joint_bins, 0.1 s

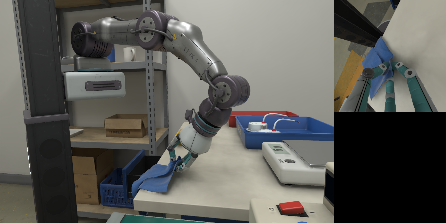R joints 74 88 48 81 -24, 153 -328 776, -16 57 -80, 59 -60 -54, 1, tips 0 -8 124, 6 4 124, -5 3 124. Torso joints 666. Camera -153 -757 987, 54 83 -14, 83 -55 -3

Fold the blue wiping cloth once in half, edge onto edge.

128 128 128 128 128 107 128 128 128 128 128 128 128 128 128 128
